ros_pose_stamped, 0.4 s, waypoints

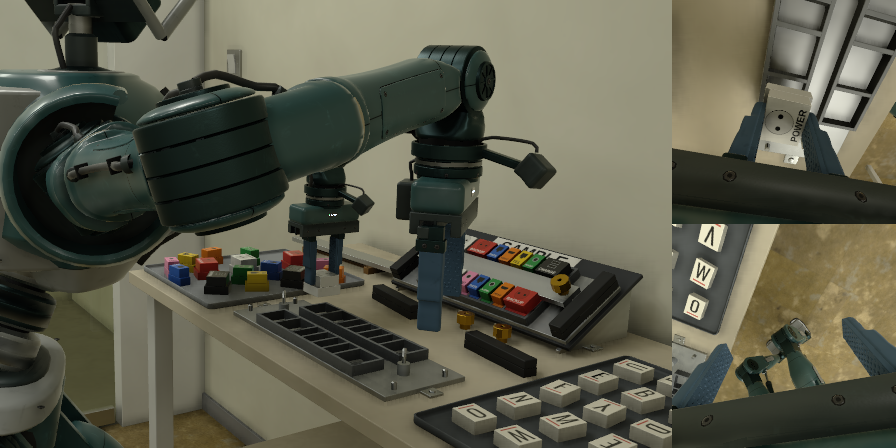R 370 -345 212, 0 0 -100, -52 -86 0, 110. L 392 237 82, -1 0 -100, -94 -34 1, 36. Base. Camera 79 -1062 435, 24 95 -19, 97 -24 3
right_pose: {position: {x: 0.3701, y: -0.3447, z: 0.2118}, orientation: {x: -0.963, y: 0.268, z: -0.002, w: 0.000}}
right_gripper: {position: 0.1100}
left_pose: {position: {x: 0.3921, y: 0.2374, z: 0.0819}, orientation: {x: 0.818, y: -0.575, z: -0.005, w: 0.002}}
left_gripper: {position: 0.0358}
base: {forward: 0.0000, left: 0.0000, turn_left: 0.000}

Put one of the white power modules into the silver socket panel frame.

left_pose: {position: {x: 0.3919, y: 0.2390, z: 0.0497}, orientation: {x: 0.818, y: -0.575, z: -0.009, w: -0.003}}
left_gripper: {position: 0.0256}
base: {forward: -0.0001, left: -0.0002, turn_left: 0.000}
